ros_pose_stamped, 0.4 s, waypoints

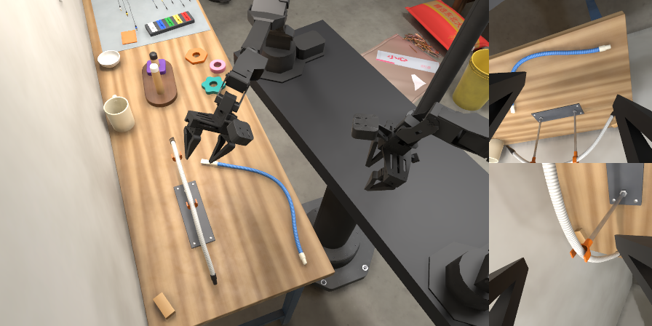R 539 -60 260, 63 22 -74, -77 14 -62, 66. L 238 182 290, 29 -16 -94, 67 74 8, 66. Camera 682 442 995, -26 -49 -83, -88 48 -1
right_pose: {position: {x: 0.5392, y: -0.0602, z: 0.2602}, orientation: {x: -0.641, y: 0.679, z: -0.147, w: 0.327}}
right_gripper: {position: 0.0660}
left_pose: {position: {x: 0.2383, y: 0.1824, z: 0.2900}, orientation: {x: 0.358, y: 0.918, z: -0.022, w: 0.169}}
left_gripper: {position: 0.0660}

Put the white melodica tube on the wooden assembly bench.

right_pose: {position: {x: 0.5436, y: -0.0579, z: 0.2589}, orientation: {x: -0.648, y: 0.668, z: -0.149, w: 0.333}}
